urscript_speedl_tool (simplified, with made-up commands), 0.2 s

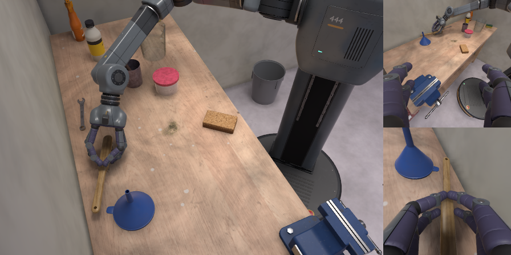R -292 816 552, -15 71 -68, -97 -23 -3, 0, tips 22 -7 175, 22 9 176, -22 24 176, -22 -24 175. L 436 559 374, -73 58 36, 43 -2 90, 151, tips 22 88 176, 22 -88 176, -22 -88 176, -22 88 176. Camera 1747, -1 77 64, 100 2 0

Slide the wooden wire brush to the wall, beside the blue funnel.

right: speedl(in_tool([-0.028, 0.098, 0.007, 0.30, 0.08, -0.32]), a=5)
right: rq_move(255)
right: set_thumb([0.000, 0.000, 0.000])
right: set_index([0.000, 0.000, 0.000])
right: set_middle([0.000, 0.000, 0.000])
right: set_ring([0.000, 0.000, 0.000])
left: speedl(in_tool([0.000, 0.000, 0.000, 0.00, 0.00, 0.00]), a=5)
left: rq_move(0)
left: set_thumb([0.000, 0.000, 0.000])
left: set_index([0.000, 0.000, 0.000])
left: set_middle([0.000, 0.000, 0.000])
left: set_ring([0.000, 0.000, 0.000])
